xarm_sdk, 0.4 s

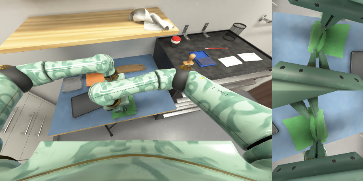R 319 63 895, 14 -25 -96, 20 -94 28, 3. L 409 79 894, -17 -31 -94, -19 94 -28, 10. Base. Head 0 58. Camera 133 0 1365, 53 0 -85, 0 -100 0
right.set_servo_cartesian([319.2, 63.4, 895.1, 163.9, -4.6, 13.4])
right.set_gripper_position(25)
left.set_servo_cartesian([409.2, 78.9, 894.2, -163.5, -12.8, -172.0])
left.set_gripper_position(80)
base.move(0.0, 0.0, 0.0)
head.move(-0.1, 58.0)

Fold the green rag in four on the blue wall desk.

right.set_servo_cartesian([313.2, 87.3, 877.6, 163.4, -4.9, 13.4])
right.set_gripper_position(41)
left.set_servo_cartesian([404.0, 102.4, 876.0, -162.7, -12.4, -172.2])
left.set_gripper_position(42)
base.move(0.0, -0.1, 0.0)
